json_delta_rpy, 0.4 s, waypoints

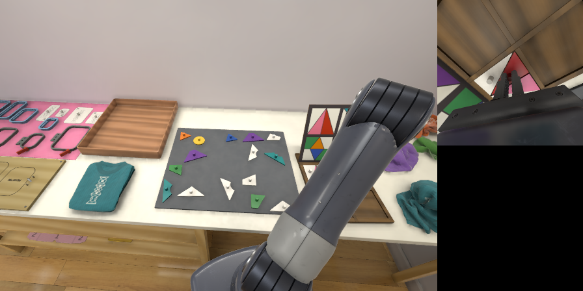R 327 -413 27, 0 0 -100, -81 58 0, 10. Base. Camera 17 130 690, 66 -19 -73, -28 -96 0

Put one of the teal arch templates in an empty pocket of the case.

{"arm": {"position": {"x": -0.1, "y": 0.5, "z": 0.9}, "grip": 0.24}, "base": {"forward": 0.0, "left": -0.1, "turn_left": 0.0}}
